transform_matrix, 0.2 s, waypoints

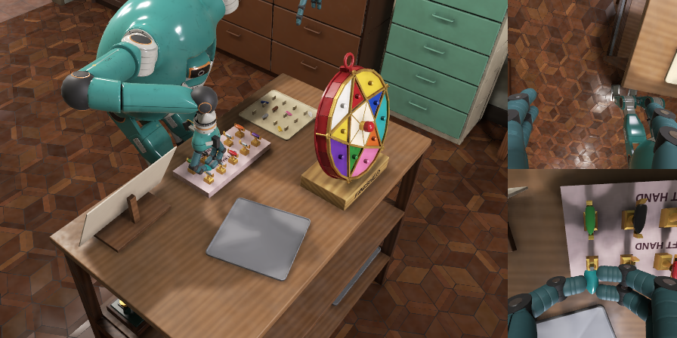R 421 -372 71, 0 -1 -100, 15 99 0, 9, tips 0 -15 130, 12 12 130, -12 11 131. L 362 379 211, 1 0 -100, 0 -100 0, 126, tips 0 75 145, 12 -74 147, -12 -74 147. Base. Camera 1063 -1255 1090, -35 64 -68, 87 50 2
right matrix: -0.989 0.147 0.003 0.421 0.147 0.989 -0.005 -0.372 -0.004 -0.005 -1.000 0.071; gripper: 0.009; thumb: 0.000 -0.015 0.130; index: 0.012 0.012 0.130; middle: -0.012 0.011 0.131
left matrix: 1.000 0.000 0.009 0.362 0.000 -1.000 -0.002 0.379 0.009 0.002 -1.000 0.211; gripper: 0.126; thumb: 0.000 0.075 0.145; index: 0.012 -0.074 0.147; middle: -0.012 -0.074 0.147
base: 0.000 0.000 0.000

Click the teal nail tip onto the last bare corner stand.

right matrix: -0.988 0.156 0.005 0.421 0.156 0.988 -0.007 -0.371 -0.006 -0.006 -1.000 0.071; gripper: 0.000; thumb: 0.000 -0.011 0.128; index: 0.012 0.009 0.129; middle: -0.012 0.009 0.130
left matrix: 1.000 0.000 0.009 0.362 0.000 -1.000 -0.001 0.379 0.009 0.001 -1.000 0.211
